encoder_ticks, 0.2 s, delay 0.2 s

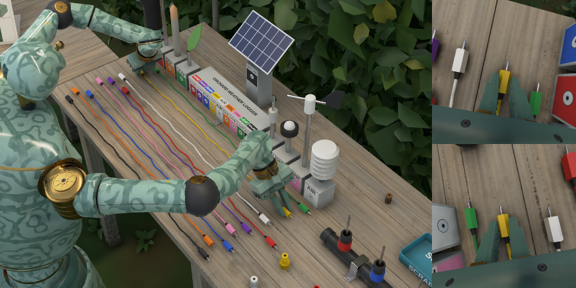R joints 114 47 -117 81 -138 98 -82, 616 -433 858, 13 -48 -87, -99 -3 -14, 15. L joints 121 32 -129 79 -120 100 -76, 600 344 856, -1 47 -89, 100 2 0, 15. Torso joints 217. Base. Camera -156 -1310 2279, 38 60 -71, 82 -56 -3
3345,2579,717,2970,474,3164,1119,15,3420,2409,575,2953,678,3181,1188,15,217,0,0,2048

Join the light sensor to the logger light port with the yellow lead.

3385,2590,710,2999,478,3180,1075,0,3455,2400,576,2973,683,3197,1159,0,217,0,0,2048
